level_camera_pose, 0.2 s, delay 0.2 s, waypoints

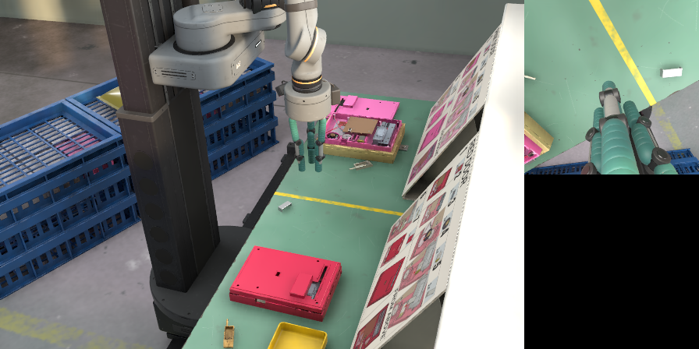R 51 830 1237, 1 100 1, -17 1 -98, 28. Base. Camera 1650, -4 57 82, 100 7 0
R513707559501600501483501402028 B500500500

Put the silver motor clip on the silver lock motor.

R498711542500600500516500401028
